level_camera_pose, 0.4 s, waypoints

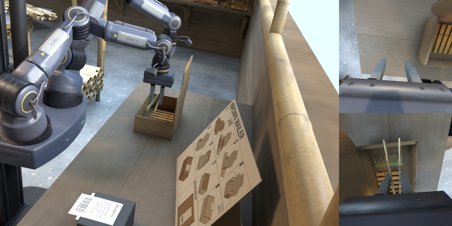R 24 568 1213, 0 100 -1, -98 1 20, 23. L 54 536 1487, 1 100 0, -20 0 -98, 45. Base. Camera 691, 6 45 89, 99 -13 0
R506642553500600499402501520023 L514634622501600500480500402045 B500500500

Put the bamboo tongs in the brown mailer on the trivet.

R508645566501600500402501520013
